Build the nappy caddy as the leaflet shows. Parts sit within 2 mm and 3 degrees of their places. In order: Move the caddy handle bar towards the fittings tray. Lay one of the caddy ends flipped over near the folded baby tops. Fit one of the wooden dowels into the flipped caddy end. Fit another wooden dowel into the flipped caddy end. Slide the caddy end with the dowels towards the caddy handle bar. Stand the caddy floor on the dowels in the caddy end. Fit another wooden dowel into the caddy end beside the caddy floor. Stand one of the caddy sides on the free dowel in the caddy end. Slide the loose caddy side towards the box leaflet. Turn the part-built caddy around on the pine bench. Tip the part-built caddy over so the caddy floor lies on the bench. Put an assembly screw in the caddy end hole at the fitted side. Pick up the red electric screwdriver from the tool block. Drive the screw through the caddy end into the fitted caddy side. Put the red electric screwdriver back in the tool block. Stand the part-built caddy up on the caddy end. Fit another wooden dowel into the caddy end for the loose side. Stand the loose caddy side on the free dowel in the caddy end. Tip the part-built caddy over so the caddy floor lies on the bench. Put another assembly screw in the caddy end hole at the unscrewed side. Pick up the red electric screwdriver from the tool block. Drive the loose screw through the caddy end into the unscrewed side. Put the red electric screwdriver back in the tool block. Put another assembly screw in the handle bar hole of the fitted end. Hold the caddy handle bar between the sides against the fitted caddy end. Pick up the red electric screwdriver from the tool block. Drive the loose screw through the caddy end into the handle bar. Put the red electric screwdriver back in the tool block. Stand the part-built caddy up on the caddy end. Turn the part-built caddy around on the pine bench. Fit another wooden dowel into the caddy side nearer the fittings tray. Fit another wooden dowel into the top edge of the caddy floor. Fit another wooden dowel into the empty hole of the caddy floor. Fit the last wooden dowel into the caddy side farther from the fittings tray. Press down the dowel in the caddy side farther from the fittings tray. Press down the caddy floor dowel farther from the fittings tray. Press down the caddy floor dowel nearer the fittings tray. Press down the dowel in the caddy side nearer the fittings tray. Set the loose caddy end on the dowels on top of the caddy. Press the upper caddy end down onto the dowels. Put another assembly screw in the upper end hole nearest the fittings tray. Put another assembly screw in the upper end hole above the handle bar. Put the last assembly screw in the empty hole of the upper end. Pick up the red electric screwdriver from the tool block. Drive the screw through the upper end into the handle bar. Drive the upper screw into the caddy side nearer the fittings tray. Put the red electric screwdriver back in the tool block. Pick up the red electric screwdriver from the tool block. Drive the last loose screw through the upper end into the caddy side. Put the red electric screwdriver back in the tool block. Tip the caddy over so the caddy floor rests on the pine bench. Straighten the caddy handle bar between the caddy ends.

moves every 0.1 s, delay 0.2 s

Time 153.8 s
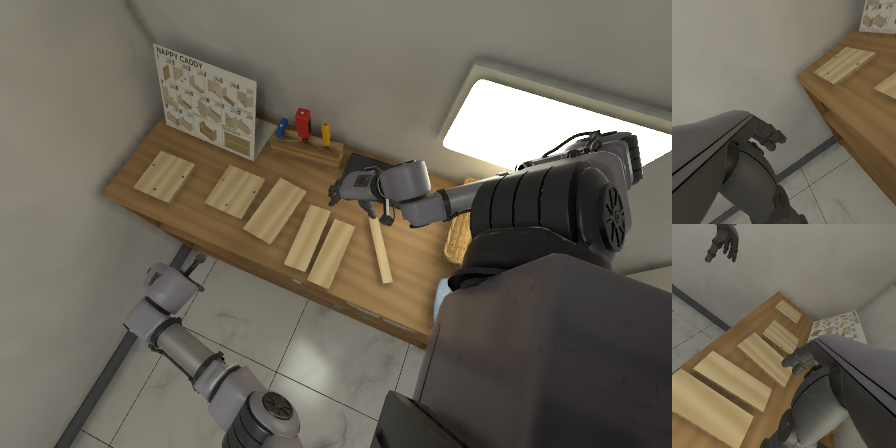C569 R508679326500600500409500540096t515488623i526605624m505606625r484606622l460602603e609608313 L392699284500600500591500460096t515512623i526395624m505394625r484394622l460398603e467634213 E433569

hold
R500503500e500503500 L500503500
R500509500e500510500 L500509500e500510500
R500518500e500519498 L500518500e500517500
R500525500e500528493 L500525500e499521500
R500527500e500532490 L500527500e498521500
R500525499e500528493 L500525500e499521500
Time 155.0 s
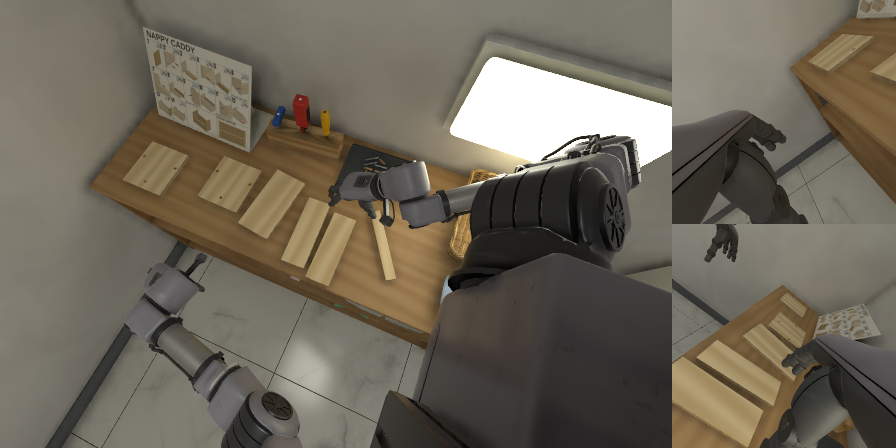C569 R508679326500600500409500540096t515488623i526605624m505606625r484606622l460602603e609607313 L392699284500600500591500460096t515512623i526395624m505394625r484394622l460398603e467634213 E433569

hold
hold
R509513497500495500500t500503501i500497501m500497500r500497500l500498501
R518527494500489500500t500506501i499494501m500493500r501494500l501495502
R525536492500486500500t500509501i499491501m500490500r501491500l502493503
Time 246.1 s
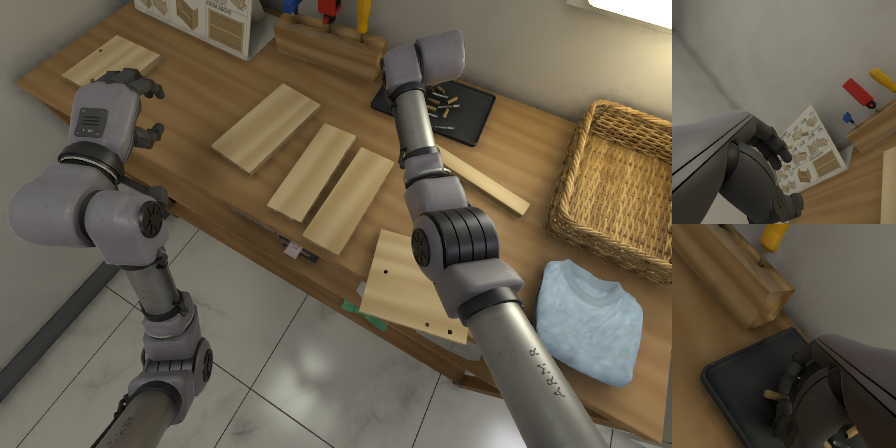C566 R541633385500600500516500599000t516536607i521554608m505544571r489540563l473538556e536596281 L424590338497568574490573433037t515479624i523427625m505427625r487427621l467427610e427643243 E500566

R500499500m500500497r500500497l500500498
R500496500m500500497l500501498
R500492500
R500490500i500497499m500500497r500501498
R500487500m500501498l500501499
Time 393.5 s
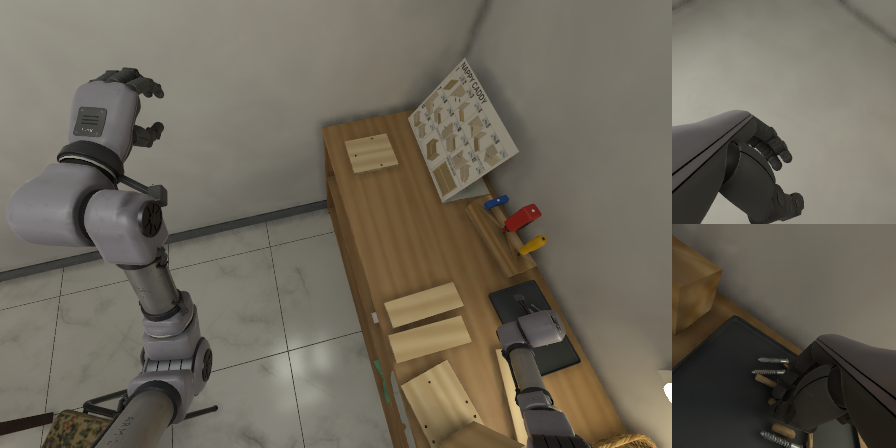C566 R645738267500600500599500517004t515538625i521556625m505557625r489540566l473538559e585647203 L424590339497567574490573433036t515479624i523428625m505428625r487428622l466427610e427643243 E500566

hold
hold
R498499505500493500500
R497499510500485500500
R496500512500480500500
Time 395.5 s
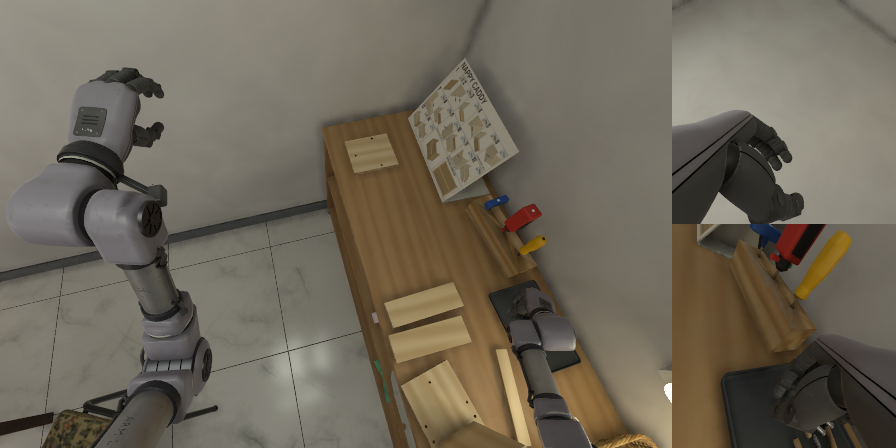C566 R636732280501600500554500584004t515538625i521556625m505557625r489540566l473538559e591644196 L424590339497567574490573433036t515479624i523428625m505428625r487428622l466427610e427643243 E500566

hold
hold
R503499496500505500500
R505499491500511501500
R508498486500517500500
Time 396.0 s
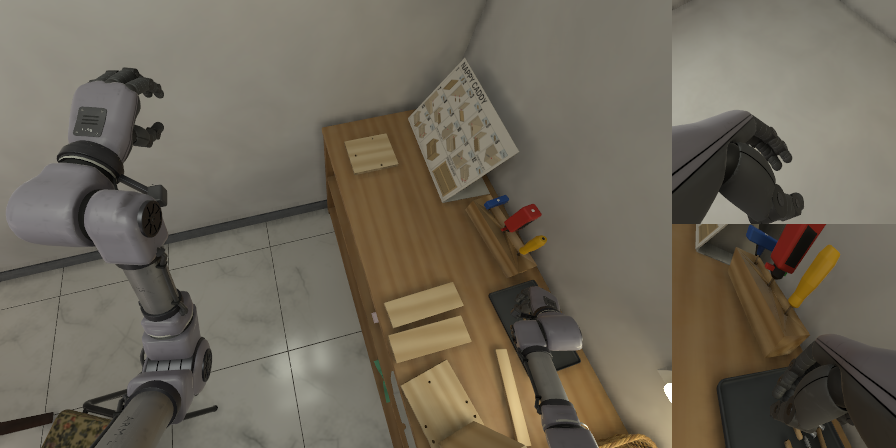C566 R637730280500600500556500583004t515538625i521556625m505557625r489540566l473538559e592643195 L424590339497567574490573433036t515479624i523428625m505428625r487428622l466427610e427643243 E500566

R510498483500521500500
R511498481500524500500
R513497479500526500500
R513497478500527500500
R512497480500526500500
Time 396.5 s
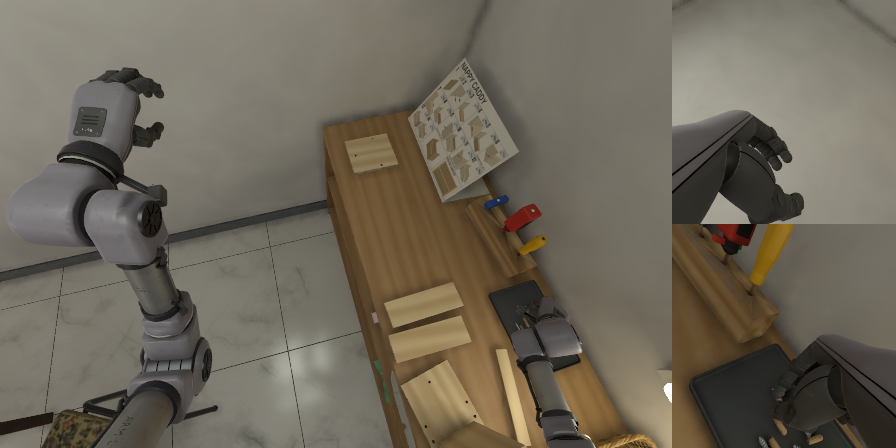C566 R642728271500600500582500557004t515538625i521556625m505557625r489540566l473538559e592643190 L424590339497567574490573433036t515479624i523428625m505428625r487428622l466427610e427643243 E500566

R510498484500521500500
R508498488499516500500
R504499493499508500500
hold
hold
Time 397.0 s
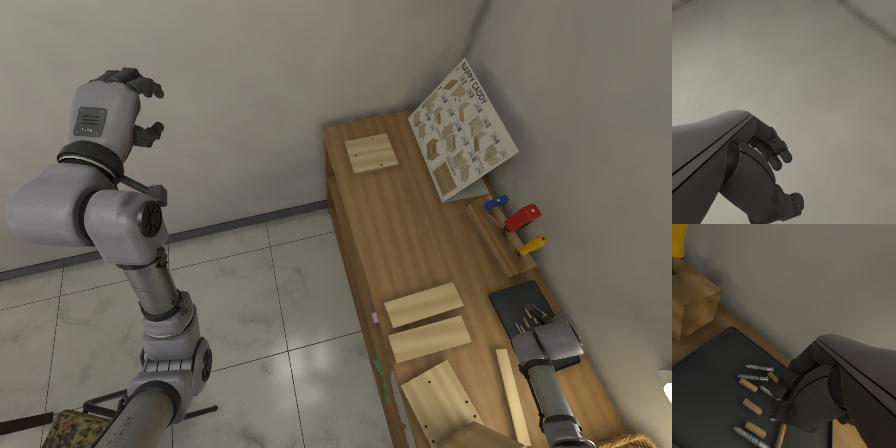C566 R646727263499600500596500527004t515538625i521556625m505557625r489540566l473538559e592642189 L424590339497567574490573433036t515479624i523428625m505428625r487428622l466427610e427643243 E500566

R500500500500500499500
hold
hold
R498507507
R496514513
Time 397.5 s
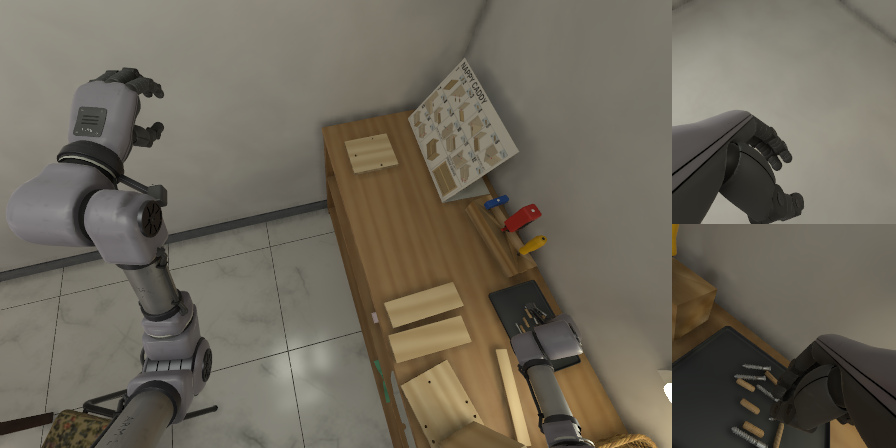C566 R646727263500600500596500527004t515538625i521556625m505557625r489540566l473538559e592642189 L424590339497567574490573433036t515479624i523428625m505428625r487428622l466427610e427643243 E500566

R495520515
R496521511
R498520506
R499515502
R500509500
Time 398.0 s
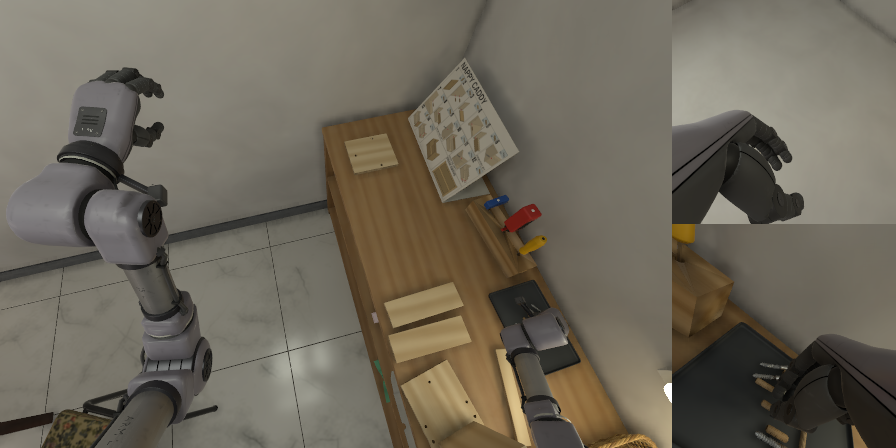C566 R644736268500600500596500527004t515538625i521556625m505557625r489540566l473538559e586646200 L424590339497567574490573433036t515479624i523428625m505428625r487428622l466427610e427643243 E500566

hold
hold
hold
hold
hold
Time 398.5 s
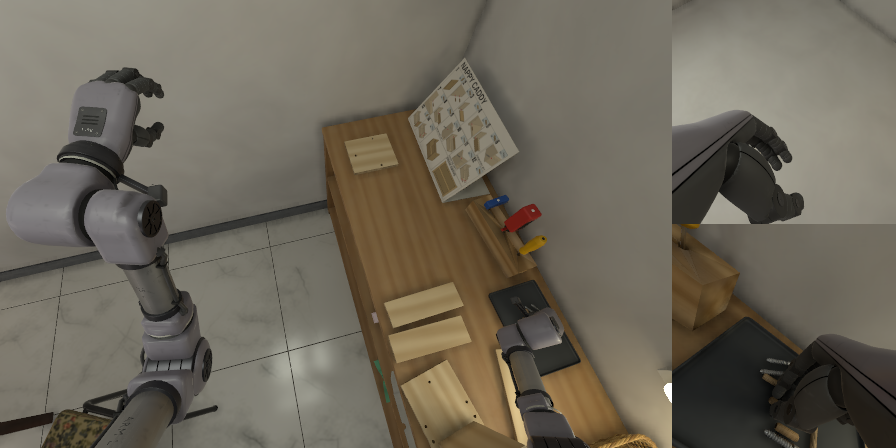C566 R644739269500600500596500527004t515538625i521556625m505557625r489540566l473538559e585647202 L424590339497567574490573433036t515479624i523428625m505428625r487428622l466427610e427643243 E500566

hold
hold
R498500508500500501500
R496500515
R494499519500496500500
R494500516500492500500
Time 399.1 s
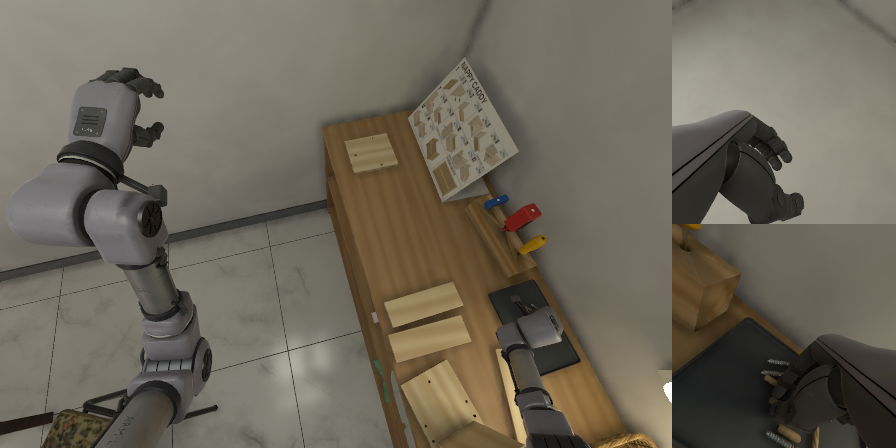C566 R644739271499600500596500527004t515538625i521556625m505557625r489540566l473538559e585647205 L424590339497567574490573433036t515479624i523428625m505428625r487428622l466427610e427643243 E500566

R495500512500487500500
R495500511500484500500
R495499510500483500500
R494500510501483500500
R494500509501484500500
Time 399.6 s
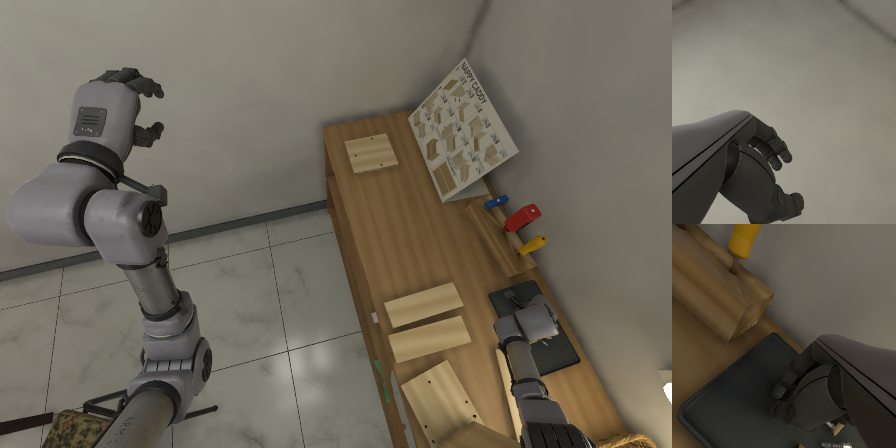C566 R641738278500600500588500548004t515538625i521556625m505557625r489540566l473538559e585647207 L424590339497567574490573433036t515479624i523428625m505428625r487428622l466427610e427643243 E500566

R495500507500486500500
R497496505500491500500
R499491502
R500481500
R500475499
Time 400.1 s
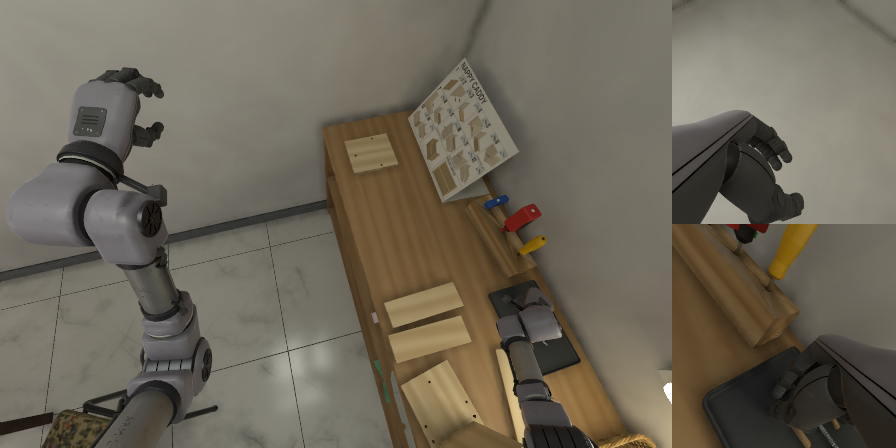C566 R639737282500600500577500564004t515538625i521556625m505557625r489540566l473538559e586646205 L424590339497567574490573433036t515479624i523428625m505428625r487428622l466427610e427643243 E500566

R500480500
hold
hold
R500500500
R501500499500501500500
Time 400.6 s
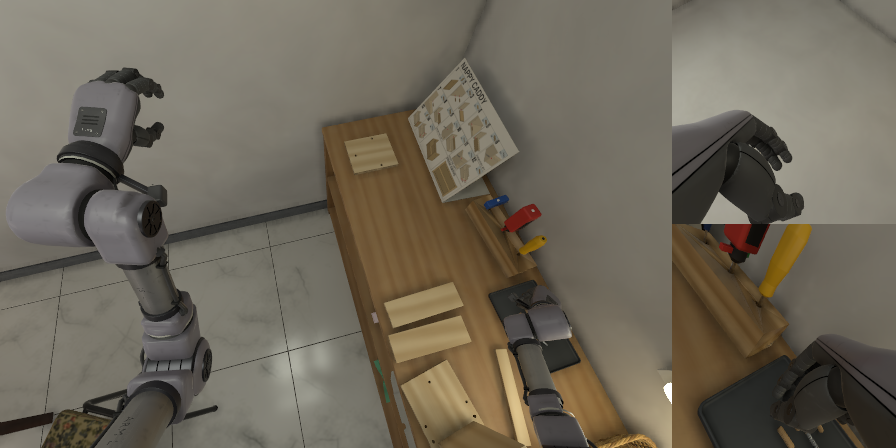C566 R639730281500600500577500564004t515538625i521556625m505557625r489540566l473538559e588645199 L424590339497567574490573433036t515479624i523428625m505428625r487428622l466427610e427643243 E500566

R503499493500505500500
R506498487500509500500
R509497480500513500500
R510497476500516500500
R510497477500516500500
R508497481500514500500
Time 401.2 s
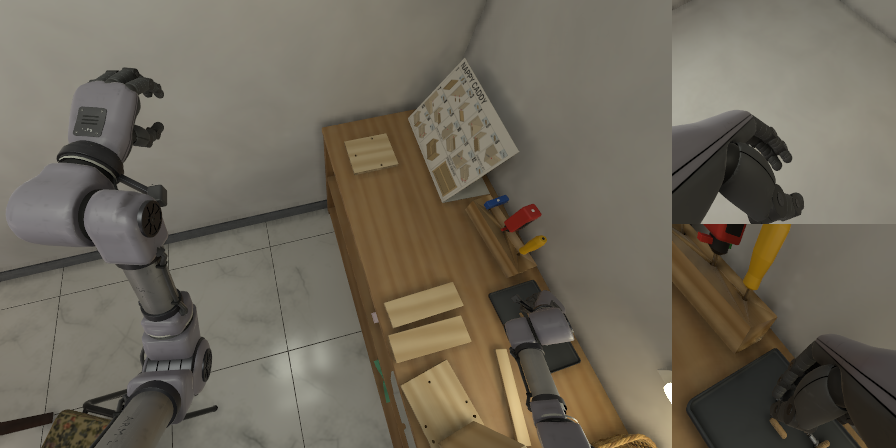C566 R642729275500600500585500552004t515538625i521556625m505557625r489540566l473538559e590644194 L424590339497567574490573433036t515479624i523428625m505428625r487428622l466427610e427643243 E500566

R507498486500511500500
R505498489500508500500
hold
R501500497
hold
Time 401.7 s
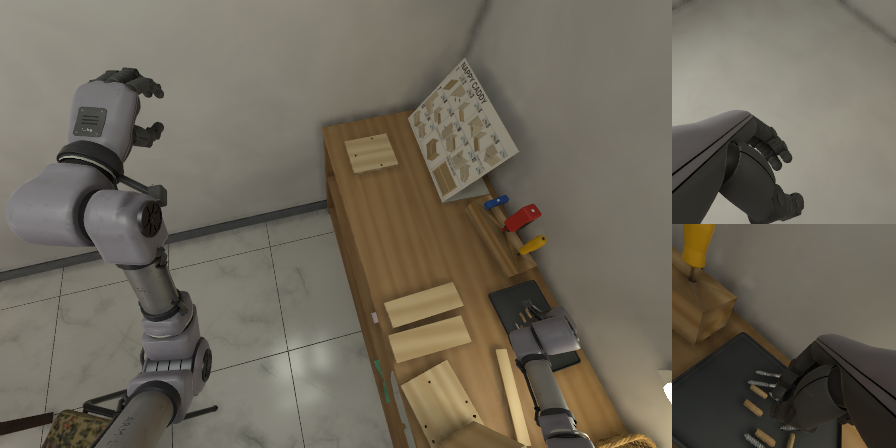C566 R645728267500600501594500534004t515538625i521556625m505557625r489540566l473538559e592643191 L424590339497567574490573433036t515479624i523428625m505428625r487428622l466427610e427643243 E500566

R500500500
R499501502
R497507507
R495514511
R495519513
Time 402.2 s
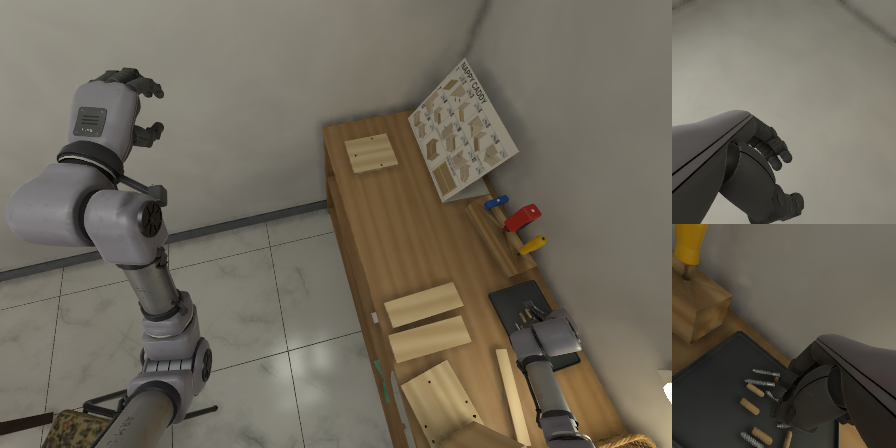C566 R645728267500600500594500534004t515538625i521556625m505557625r489540566l473538559e591644192 L424590339497567574490573433036t515479624i523428625m505428625r487428622l466427610e427643243 E500566

R496521511
R497520506
R498515502
R500508500
hold
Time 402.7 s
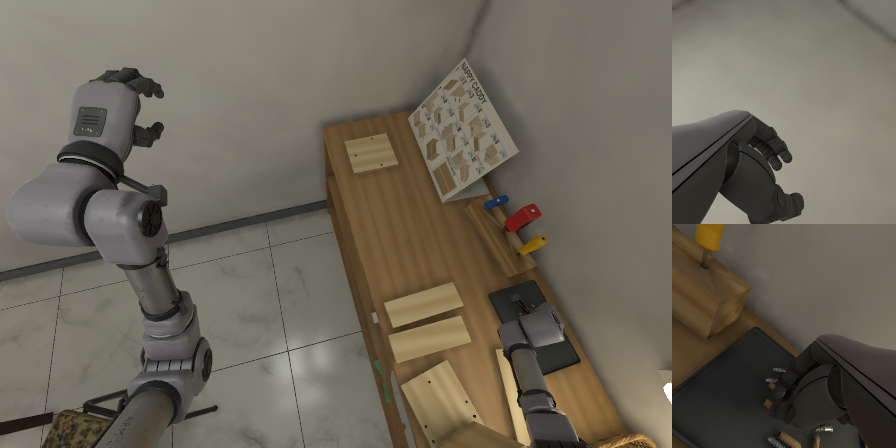C566 R643738272500600500594500534004t515538625i521556625m505557625r489540566l473538559e585647203 L424590339497567574490573433036t515479624i523428625m505428625r487428622l466427610e427643243 E500566

R500501500
hold
Rt500500499
hold
R500500499499501500500
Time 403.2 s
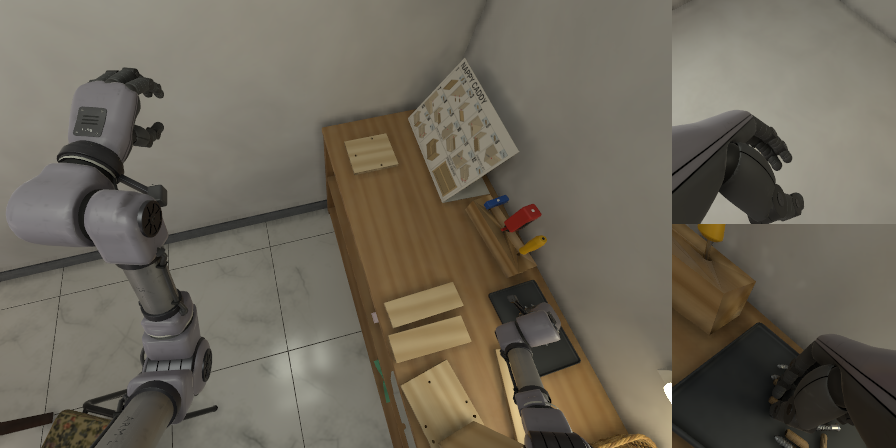C566 R643739272500600500594500534004t515537625i521556625m505557625r489540566l473538559e585647204 L424590339497567574490573433036t515479624i523428625m505428625r487428622l466427610e427643243 E500566

R499499501
R497499508
R494499515500499500500
R494500517500495500500
R495500512500490500500
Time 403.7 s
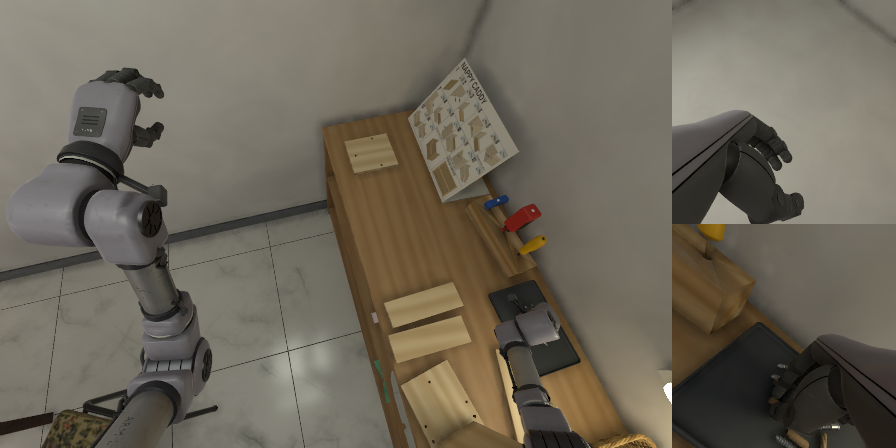C566 R642739274500600500594500533004t515537624i521556625m505557625r489540566l473538559e584647207 L424590338497567574490573433036t515479624i523428625m505428625r487428622l466427610e427643243 E500566

R497500508500485500500
R497500506500483500500
R497500505500482500500
R496500504501482500500
R497500503501483500500
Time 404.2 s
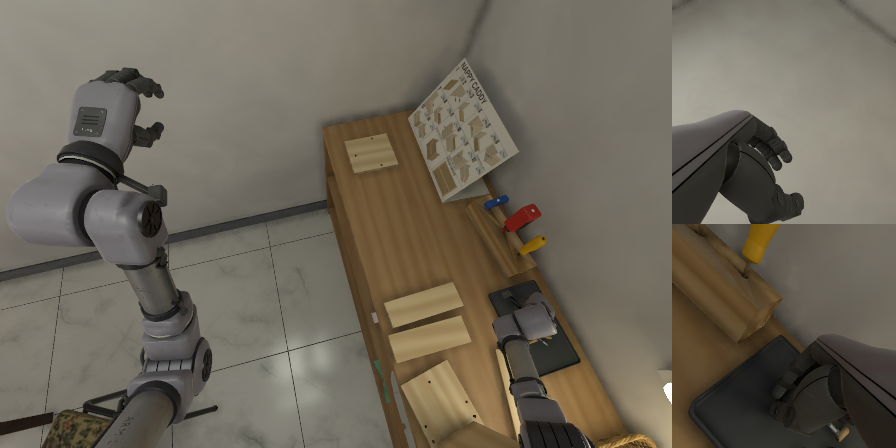C566 R640739279500600499585500552004t515537624i521556625m505557625r489540566l473538559e585647207 L424590339497567574490573433036t515479624i523428625m505428625r487428622l466427610e427643243 E500566

R497499503500485500500
R499496502500491500500
R500491501
R500482500
R500474501500500501500
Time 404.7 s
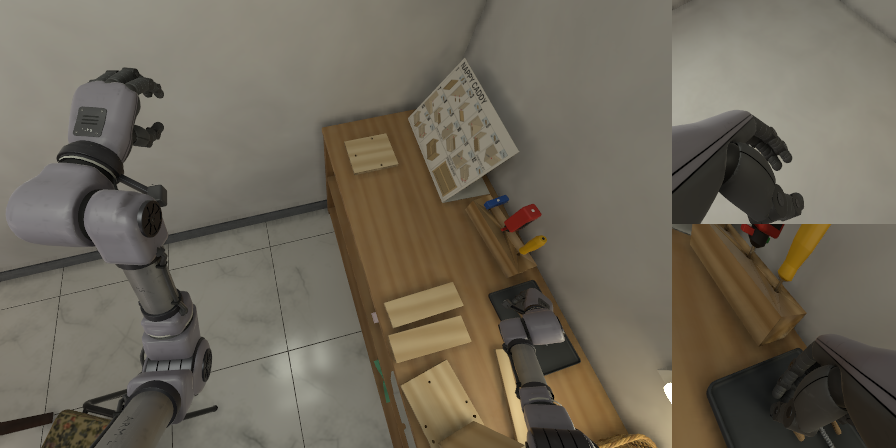C566 R639738281500600500570500571004t515537624i521556625m505557625r489540566l473538559e587646204 L424590339497567574490573433036t515479624i523428625m505428625r487428622l466427610e427643243 E500566

R500480500
hold
hold
R499501500
R500500499
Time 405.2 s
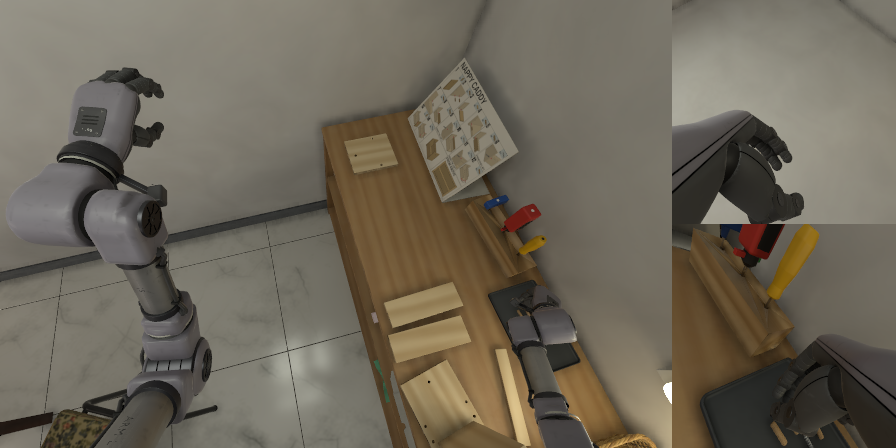C566 R639730281500600500570500571004t515537624i521556625m505557625r489540566l473538559e590645198 L424590339497567574490573433036t515479624i523428625m505428625r487428622l466427610e427643243 E500566

R503499494500504500500
R506498489500509500500
R509497483500514499500
R509496481500516499500
R509496481500516500500
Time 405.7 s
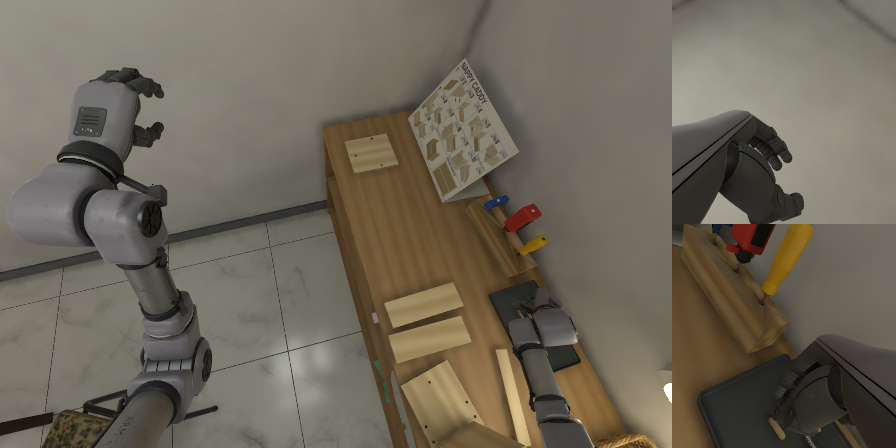C566 R640729278499600500576500565004t515537624i521556625m505557625r489540566l473538559e590644195 L424590339497567574490573433036t515479624i523428625m505428625r487428622l466427610e427643243 E500566

R508497484500514500500
R507497487500511500500
R504498491500507500500
R502499495
R501500498499501500500
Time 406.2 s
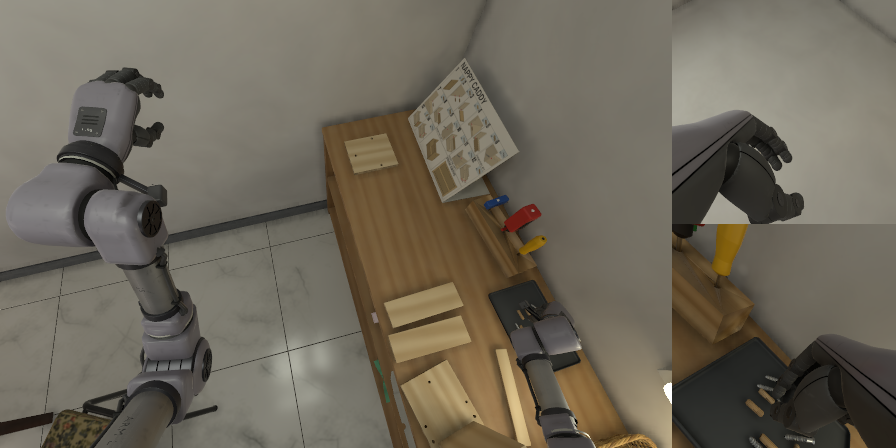C566 R644728269500600500589500545004t515537624i521556625m505557625r489540566l473538559e592643191 L424590339497567574490573433036t515479624i523428625m505428625r487428622l466427610e427643243 E500566

hold
R500500501
hold
hold
R509506496500505500500
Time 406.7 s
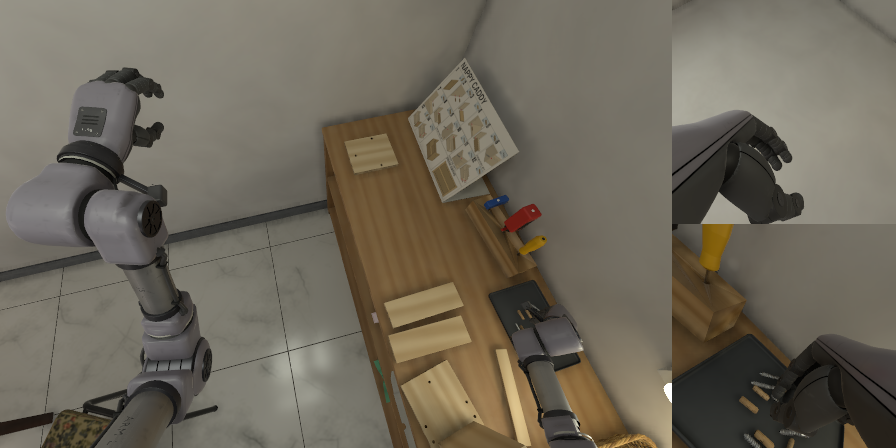C566 R644727269500600499590500543004t515537624i521556625m505557625r489540566l473538559e592643191 L424590339497567574490573433036t515479624i523428625m505428625r487428622l466427610e427643243 E500566

R518512492501511500500
R523518490501513500500
R520520492500512500500
R512520495500508500500
R505517499
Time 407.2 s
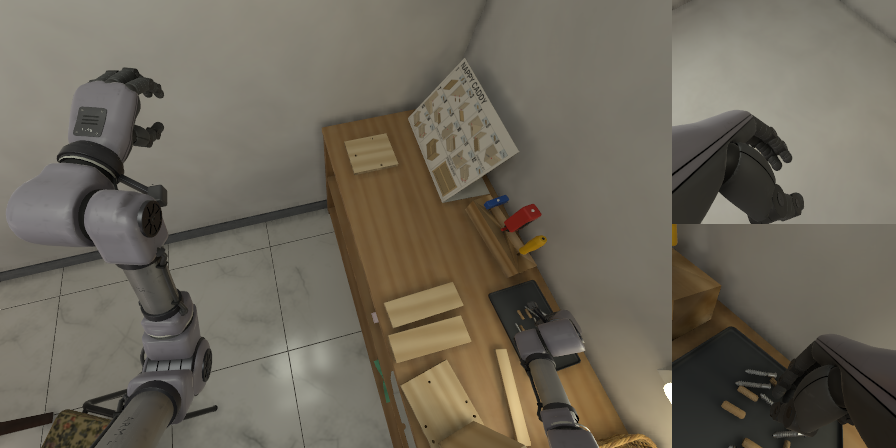C566 R652734265499600500596501528004t515537624i521556625m505557625r489540566l473538559e591644198 L424590339497567574490573433036t515479624i523428625m505428625r487428622l466427610e427643243 E500566

R501511499
R500504500
hold
hold
hold
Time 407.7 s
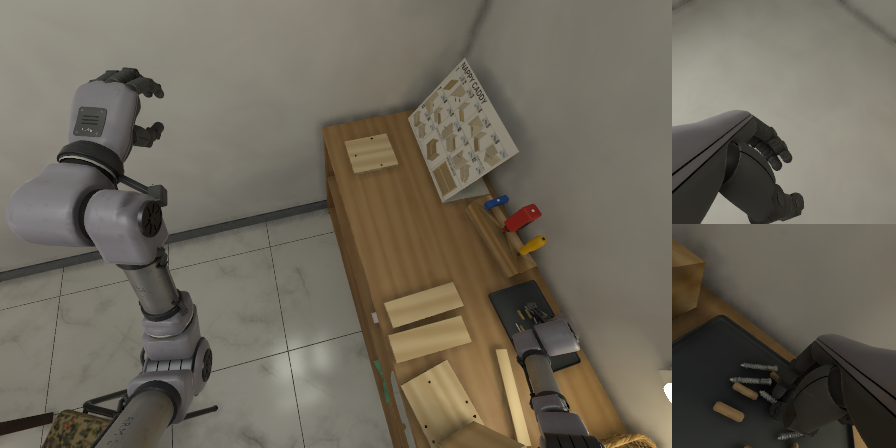C566 R653739265500600500597500526004t515537624i521556625m505557625r489540566l473538559e590645204 L424590339497567574490573433036t515479624i523428625m505428625r487428622l466427610e427643243 E500566

R496500498500493499500
R492500497499487499500
R491501495499485500500
R492500496500487500500
R495496497501492500500
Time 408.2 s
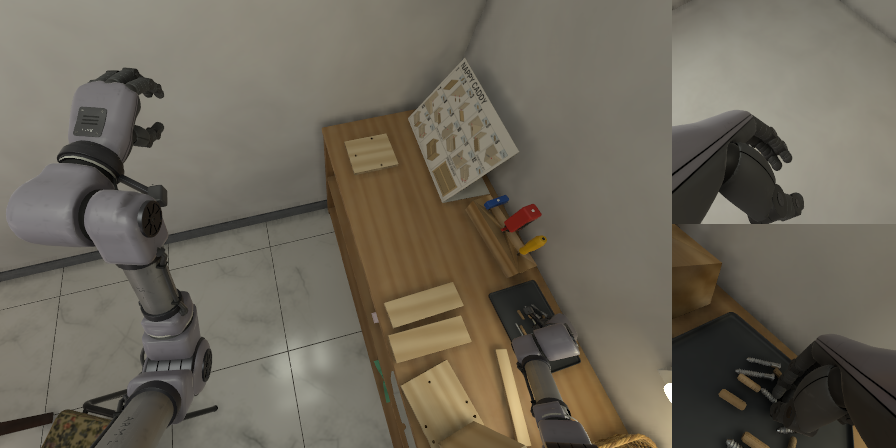C566 R651739264500600499592500539004t515537624i521557626m505557625r489540566l473538559e590645199 L424590339497567574490573433036t515479624i523428625m505428625r487428622l466427610e427643243 E500566

R498491498
R501481501
R501474501
R500481500
hold
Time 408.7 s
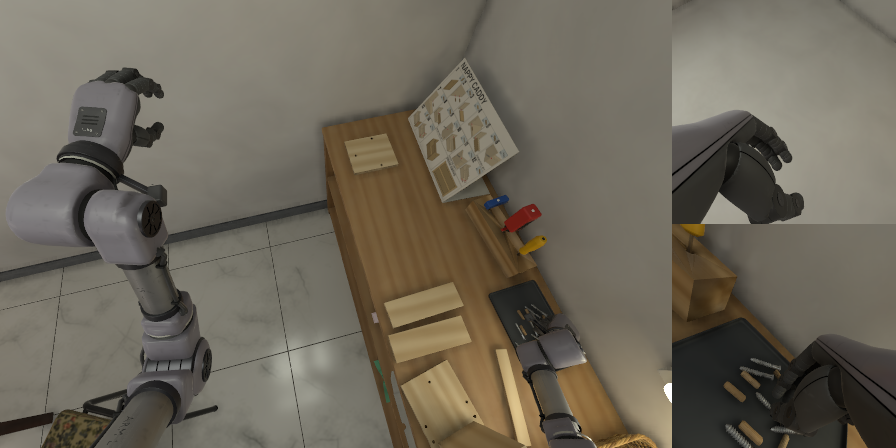C566 R650732263501600500589499545004t515537624i521556625m505557625r489540566l473538559e593642190 L424590339497567574490573433036t515479624i523428625m505428625r487428622l466427610e427643243 E500566

hold
R499500500
hold
hold
R493503510499502500500
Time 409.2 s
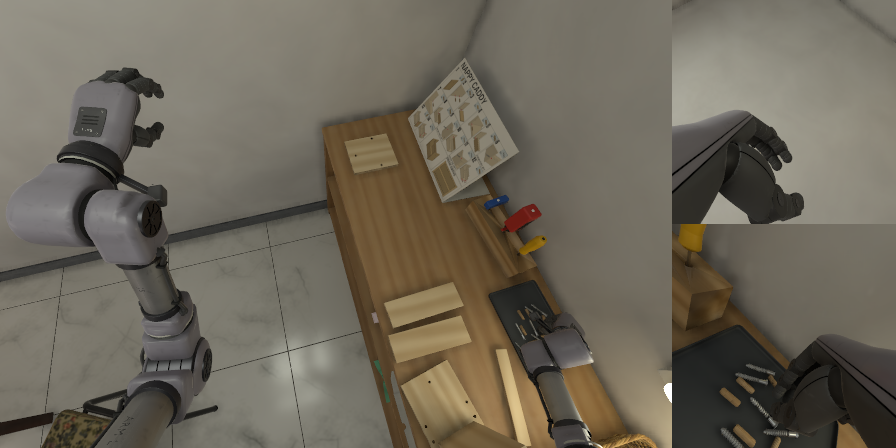C566 R650730263501600500589499545004t515537624i521556625m505557625r489540566l473538559e594641189 L424590339497567574490573433036t515479624i523428625m505428625r487428622l466427610e427643243 E500566

R486507520499505500500
R480511526500506501500
R481513524500506500500
R488516515500504500500
R495517507
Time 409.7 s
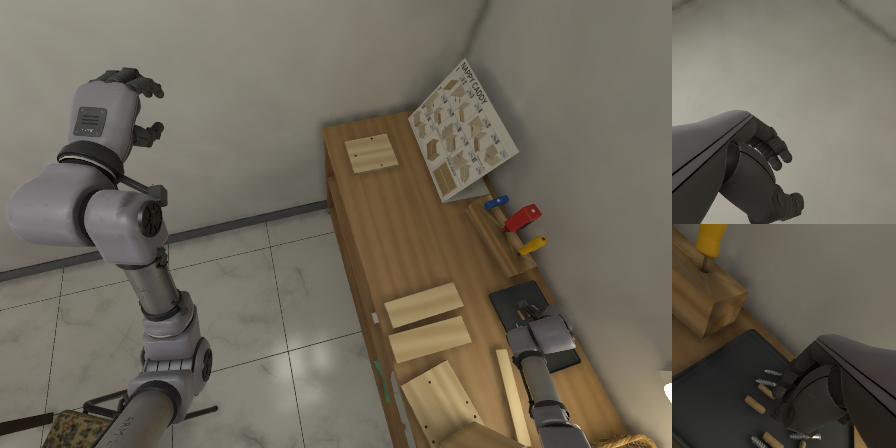C566 R643734272500600500592500539004t515537624i521556625m505557625r489540566l473538559e587646199 L424590339497567574490573433036t515479624i523428625m505428625r487428622l466427610e427643243 E500566

R500512500
hold
hold
Rt500500501
hold
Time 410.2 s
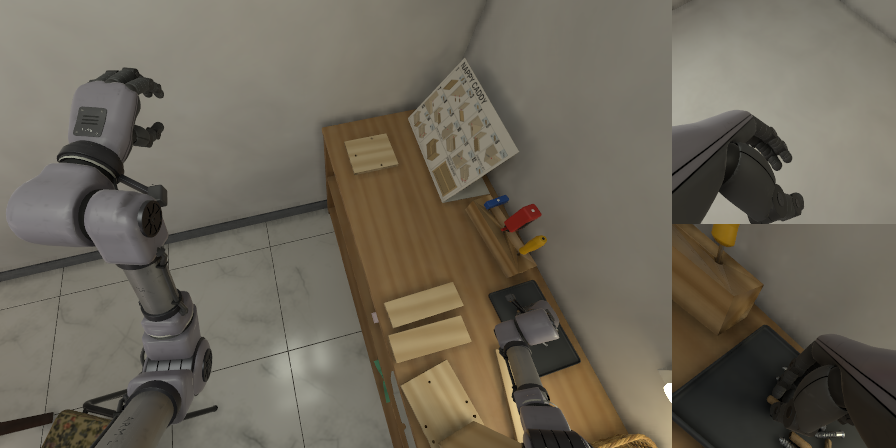C566 R642739273500600500593500537004t515537624i521556626m505557625r489540566l473538559e585647205 L424590339497567574490573433036t515479624i523428625m505428625r487428622l466427610e427643243 E500566

hold
R498500500500507500500
R496500499500515500500
R494500499500519500500
R494500499500520500500
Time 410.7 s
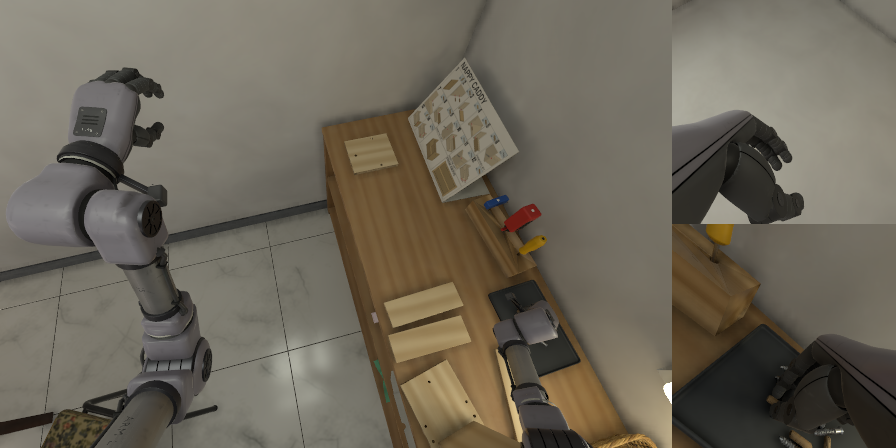C566 R641739273500600500596500528004t515537625i521556626m505557625r489540566l473538559e583647206 L424590339497567574490573433036t515479624i523428625m505428625r487428622l466427610e427643243 E500566

R494500499500520500500
R494500500500520500500
R494500500500520500500
R494500501499520500500
R494501501499518500500
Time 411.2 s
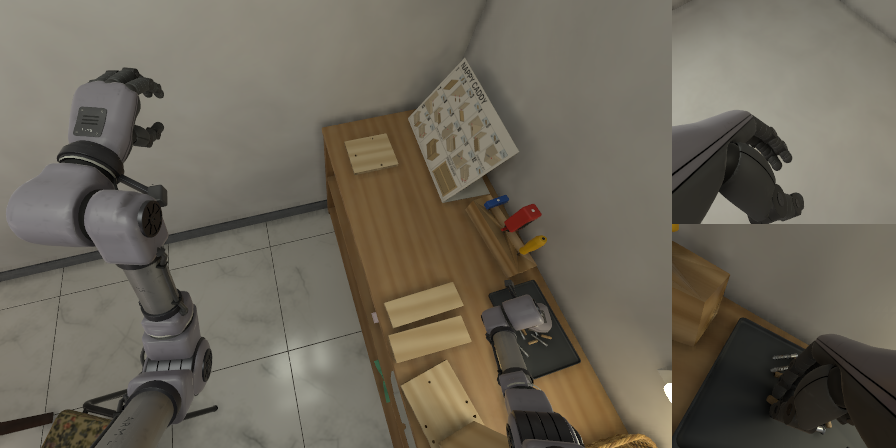C566 R638739273500600500600500493004t515537625i521556626m505557625r489540566l473538559e579648213 L424590339497567574490573433036t515479624i523428625m505428625r487428622l466427610e427643243 E500566

R495499501500516500500
R497496500500510500500
R499491499
R500482500
R501475500
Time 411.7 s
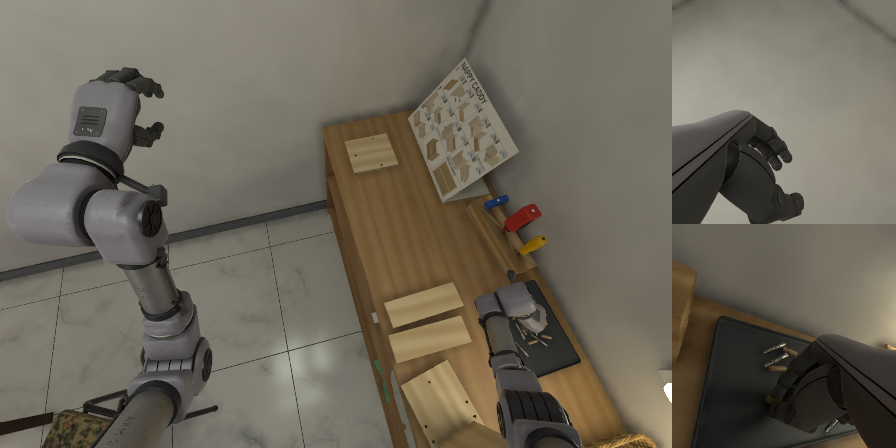C566 R636737273500600500596500471004t515537625i521556625m505557625r489540566l473538559e578648218 L424590339497567574490573433036t515479624i523428625m505428625r487428622l466427610e427643243 E500566

R501481500
hold
R499500500
hold
R500498500500501500500
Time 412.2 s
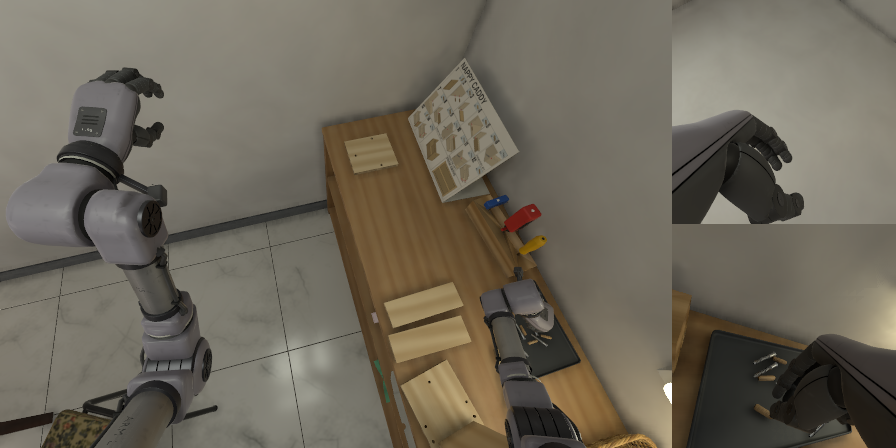C566 R636730273500600500596500471004t515537625i521556625m505557625r489540566l473538559e580648213 L424590339497567574490573433036t515479624i523428625m505428625r487428622l466427610e427643243 E500566

R499490498500503500500
R498479497500506500500
R498468494500509500500
R498461493500511500500
R497459492500512500500
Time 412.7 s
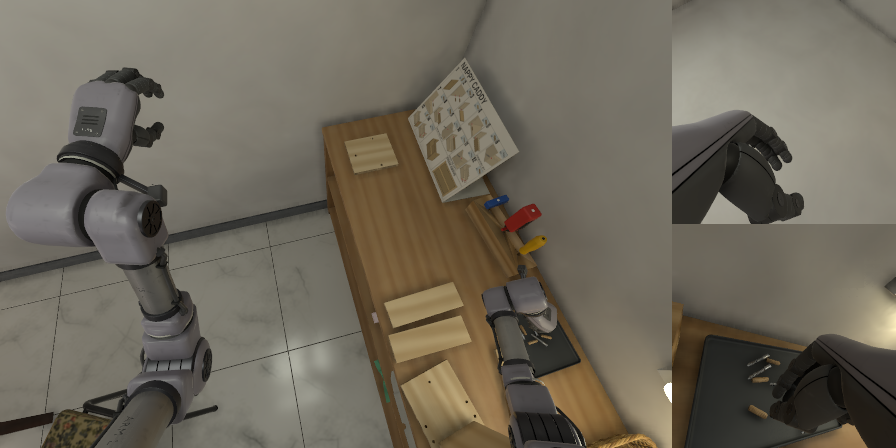C566 R636722272500600500593500463004t515537625i521556625m505557625r489540566l473538559e582648209 L424590339497567574490573433036t515479624i523428625m505428625r487428622l466427610e427643243 E500566

R497460492499512500500
R497466493499510500500
R498476495499507500500
R499487497
R500495499
